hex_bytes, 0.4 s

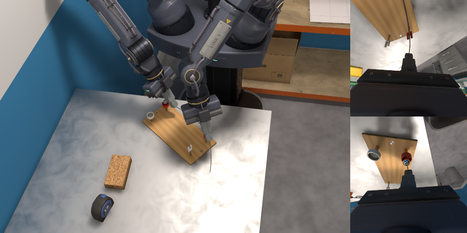R -106 1014 829, 38 88 -27, 58 0 81, 0. L 7 981 665, 17 91 -38, 96 -7 27, 0. Camera 1879, -8 79 60, 100 10 0

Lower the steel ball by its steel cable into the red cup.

82180283C800800800CCC80E8028147F47D4807FF3
